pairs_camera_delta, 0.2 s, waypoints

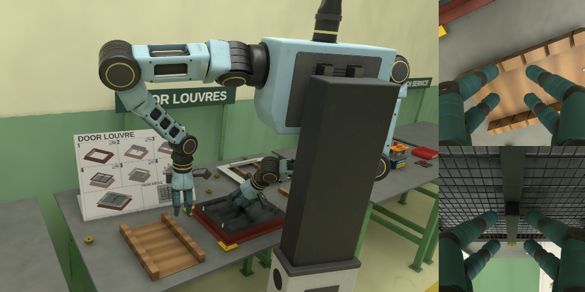R 76 207 1241, -40 59 70, -81 14 -57, 28, tips 19 -22 131, 19 22 131, -19 22 131, -19 -22 131. L -121 197 1071, -6 93 36, 22 36 -90, 28, tips 19 22 131, 19 -22 131, -19 -22 131, -19 22 132. Base. Camera 685, 9 -93 -35

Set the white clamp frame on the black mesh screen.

R: position x=+1 y=-8 z=-3 rotation rx=+0.0 ry=+0.2 rz=+0.1 thumb thumb_x=+0 thumb_y=+0 thumb_z=+0 index index_x=+0 index_y=+0 index_z=+0 middle middle_x=+0 middle_y=+0 middle_z=+0 ring ring_x=+0 ring_y=+1 ring_z=-1 | L: position x=+9 y=-1 z=+7 rotation rx=-0.1 ry=+0.0 rz=+0.0 grip=-1 thumb thumb_x=+0 thumb_y=+0 thumb_z=+0 index index_x=+0 index_y=+0 index_z=+0 middle middle_x=+0 middle_y=+0 middle_z=+0 ring ring_x=+0 ring_y=+0 ring_z=+0 | base forward=+0 left=+0 turn_left=+0.0
